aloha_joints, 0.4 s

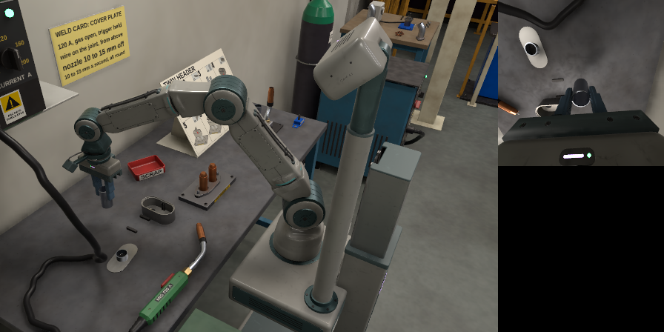R joints -28 30 -3 82 1 67 114, 565 248 119, 1 0 -100, 100 2 1, 31. Torso joints 439. Base. Camera -210 876 892, 37 -73 -58, -87 -48 5
[-0.490, 0.524, -0.049, 1.435, 0.023, 1.176, 1.985, 0.29, 0.439, 0.000, 0.000, 0.000]

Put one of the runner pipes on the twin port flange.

[-0.411, 0.297, -0.078, 1.675, 0.019, 1.168, 1.874, 0.18, 0.439, 0.000, 0.000, 0.000]
